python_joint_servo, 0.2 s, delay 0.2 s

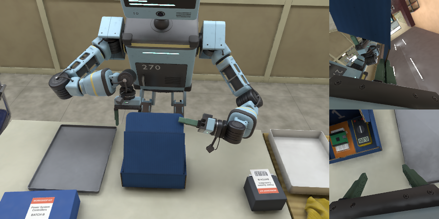R joints 93 37 -73 133 58 -103 87, 414 -130 136, 32 1 -95, 0 -100 0, 90. L joints 70 36 -38 86 143 -69 52, 525 105 261, -13 -98 12, 66 1 75, 2. Torso joints 400. Base. Camera 1314 71 934, -78 -3 -62, -5 100 1
right.servo_j([1.629, 0.654, -1.276, 2.326, 1.016, -1.804, 1.513])
right.gripper.move(0.090)
left.servo_j([1.224, 0.623, -0.659, 1.504, 2.499, -1.196, 0.915])
left.gripper.move(0.002)
torso.move(0.400)
base.move(0.000, 0.000, 0.000)

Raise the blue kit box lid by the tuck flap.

right.servo_j([1.631, 0.653, -1.275, 2.326, 1.018, -1.806, 1.514])
left.servo_j([1.155, 0.606, -0.590, 1.549, 2.384, -1.252, 0.543])
left.gripper.move(0.001)
